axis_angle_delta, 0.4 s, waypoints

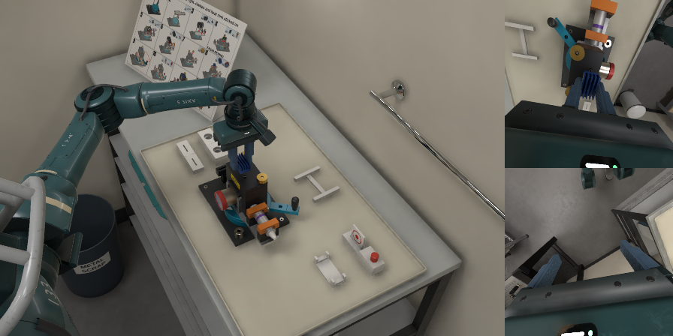R 372 -189 1167, 0 0 -100, 0 100 0, 110. L 418 504 1038, -1 0 -100, -91 -41 1, 26. Base. Camera 386 -375 1935, 5 69 -72, 100 -6 0

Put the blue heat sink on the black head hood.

right position: 0.0 0.0 0.0
left position: 0.4 -0.3 -0.5; rotation: -0.38 -0.89 -0.27 0.2; gripper: 0.0
base: 0.0 0.0 0.0
